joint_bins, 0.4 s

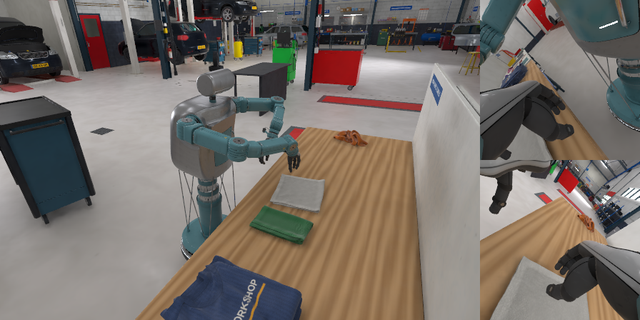R joints 91 9 -90 67 101 -52 -31, 547 68 891, 0 0 -100, 14 99 0, 33, tips 15 23 125, 21 71 125, 4 71 125. L joints 93 50 -98 124 98 -49 -32, 364 95 890, 0 0 -100, 14 99 0, 33, tips 15 -23 125, 21 -70 125, 4 -71 125. Torso joints 261. Base. Camera 916 -1234 1623, -42 78 -45, 89 46 -3

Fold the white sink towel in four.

128 128 128 127 128 128 127 88 128 128 128 128 128 128 128 128 128 128 128 128 127 128 128 128 88 128 128 128 128 128 128 128 128 128 128 158 111 138
